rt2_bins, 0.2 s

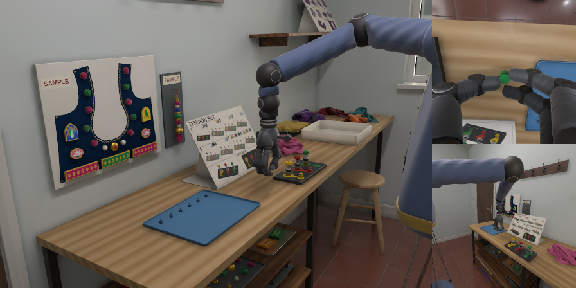R 698 -255 95, 0 0 -100, -3 100 0, 5, tips 0 -16 158, 15 15 160, -15 8 159. Camera 4 915 581, 60 -75 -26, -78 -62 -4

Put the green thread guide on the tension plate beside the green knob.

0 126 89 128 128 128 128 252 128 128 128 128 128 128 128 128 128
